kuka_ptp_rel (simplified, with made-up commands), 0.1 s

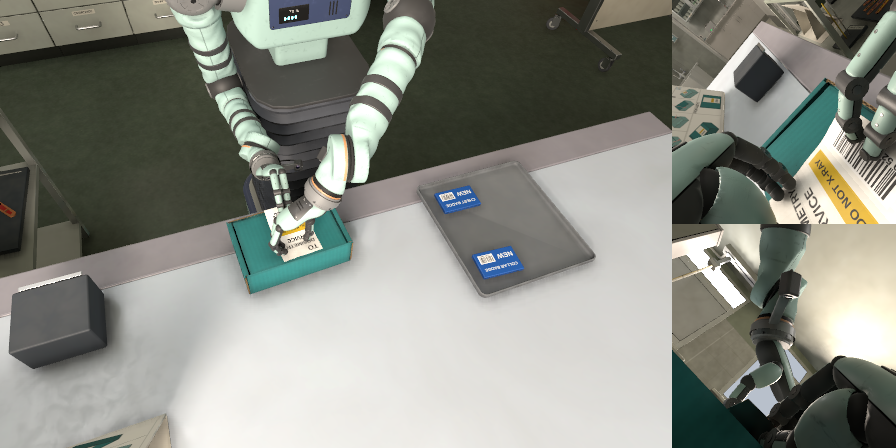R joints -7 -6 -9 116 32 11 -47, 489 -180 863, 94 -5 -34, 34 -2 94, 0, tips 13 32 105, 18 42 105, 3 44 105. L joints 111 0 -120 37 -26 44 113, 566 -186 858, 5 0 -100, -13 99 -1, 35, tips 13 -15 105, 18 -62 105, 3 -63 105. Torso joints 195. Base. Camera 1017 -295 1541, -55 23 -81, 35 94 3

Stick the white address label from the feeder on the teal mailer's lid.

R: PTP_REL {A1 0.00, A2 -0.16, A3 0.08, A4 0.20, A5 0.03, A6 -0.30, A7 0.02}
R: GRIP(0.8)
R: SET_thumb({thumb_x -0.2, thumb_y -1.9, thumb_z 0.1})
R: SET_index({index_x -0.1, index_y 1.6, index_z 1.3})
R: SET_middle({middle_x 0.0, middle_y 2.1, middle_z 0.2})
L: GRIP(36.1)
